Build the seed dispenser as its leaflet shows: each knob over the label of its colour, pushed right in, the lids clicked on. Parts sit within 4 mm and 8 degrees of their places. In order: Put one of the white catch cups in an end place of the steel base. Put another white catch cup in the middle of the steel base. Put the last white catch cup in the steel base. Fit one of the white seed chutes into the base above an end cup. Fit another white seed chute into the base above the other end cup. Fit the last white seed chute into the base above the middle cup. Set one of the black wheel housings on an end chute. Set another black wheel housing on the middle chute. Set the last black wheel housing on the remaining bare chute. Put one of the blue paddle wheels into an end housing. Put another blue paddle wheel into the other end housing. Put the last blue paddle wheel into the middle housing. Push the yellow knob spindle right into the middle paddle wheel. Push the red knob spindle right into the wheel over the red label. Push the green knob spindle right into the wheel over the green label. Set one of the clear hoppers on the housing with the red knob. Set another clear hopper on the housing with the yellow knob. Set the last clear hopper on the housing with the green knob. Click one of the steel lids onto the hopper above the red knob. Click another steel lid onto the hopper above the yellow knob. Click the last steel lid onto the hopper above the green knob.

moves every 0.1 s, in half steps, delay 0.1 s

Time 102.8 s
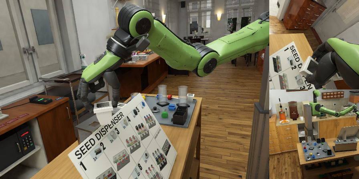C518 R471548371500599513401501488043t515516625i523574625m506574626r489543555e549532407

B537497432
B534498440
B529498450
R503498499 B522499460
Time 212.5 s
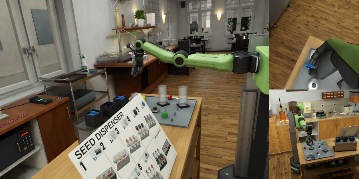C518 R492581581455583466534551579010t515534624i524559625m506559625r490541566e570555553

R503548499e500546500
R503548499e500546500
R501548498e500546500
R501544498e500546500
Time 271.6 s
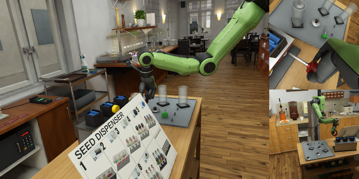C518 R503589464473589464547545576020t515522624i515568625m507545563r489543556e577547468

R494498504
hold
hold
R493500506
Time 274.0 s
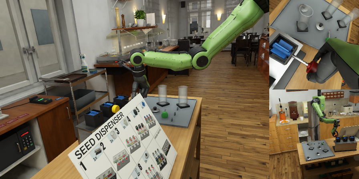C518 R497589468473590465547544577020t515522624i515568625m507545563r489543556e571542469

R485498509
R485498509
R487500509
R488500508
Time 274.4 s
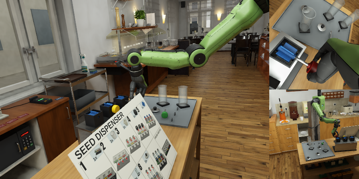C518 R493589470473590465547544577020t515522624i515568625m507545563r489543556e569539469

R488500508
R488498508
R488498508
R490500508
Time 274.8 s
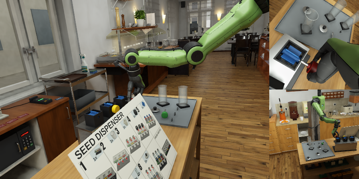C518 R491589472473590464547544577020t515522624i515568625m507545563r489543556e566536469

R488500508
R490500507
R490500507
R490498507499500502500
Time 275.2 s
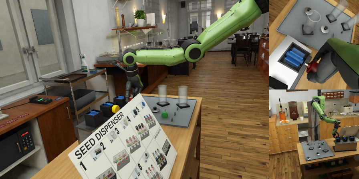C518 R489589473473589464547545576020t515522624i515568625m507545563r489543556e564532470

R490498507
R490500507
hold
hold
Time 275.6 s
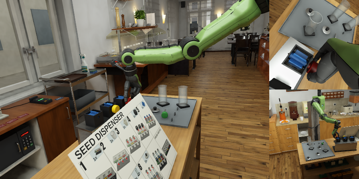C518 R486589475473589464546545576020t515522624i515568625m507545563r489543556e562530470

hold
Rt501509498i501492498
Rt500503500i500497500
Rt500499500i500501500
Rt500498500i500502500
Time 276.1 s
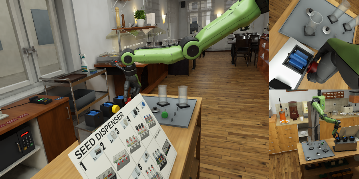C518 R486589475472589464546545576021t515521624i515570626m507545563r489543556e562529470

Rt500497500i500503500
Rt500496500i500504500
Rt500494500i500508500m500499505r500499504
Rt500496500m500498507r500499505
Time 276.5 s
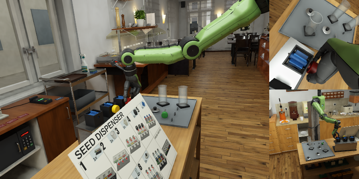C518 R486589475472589464546545576027t515517624i515574626m507545563r489542556e562529470

Rm500498507r501499505
Rm500500506r501499505
R500498500m500500505r500499505
R503488503
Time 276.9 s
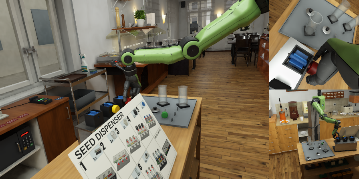C518 R486589475473589464546545576032t514514624i515579626m507543571r490541562e562529470

R507476510503500499500
R512462517
R515454520505498498500
R518460519504492500500
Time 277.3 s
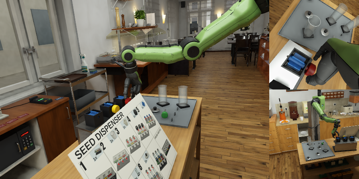C518 R488583477473590465546544577032t515514624i515579626m507543574r490540566e564532472

R519474520504484500500
R525486522506472501500
R530494525508460502500
R538498526512450503500
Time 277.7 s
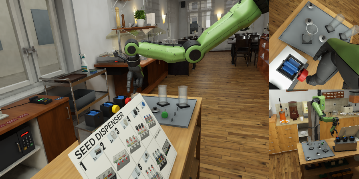C518 R492578481477591466537541583032t515514624i515579626m507543574r490540566e567535476

R544498529514444502500
R547498528517442501500
R546498525519442502500
R546498523522442501500
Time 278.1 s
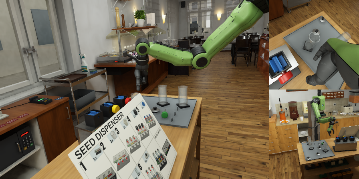C518 R502578488490595470497530595032t515514624i515579626m507543574r490540566e581547486

R547496522522442501500
R545494521524444500500
R546496519525444498500
R547496517526446496500
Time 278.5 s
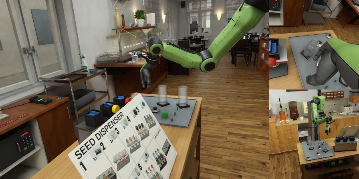C518 R513577493499599484458514590032t515514624i515579626m507543574r490540566e594552494

R545496516528446495500
R546496515529446494500
R546494515530446492500
R544494514531448490500
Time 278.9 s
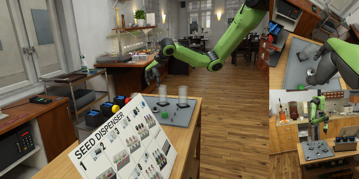C518 R523576497505600505426500568032t515514624i515579626m507543574r490540566e606553503

R543496511531450490500
R540496509529454489500
R536496508525460489500
R529498504519470491500
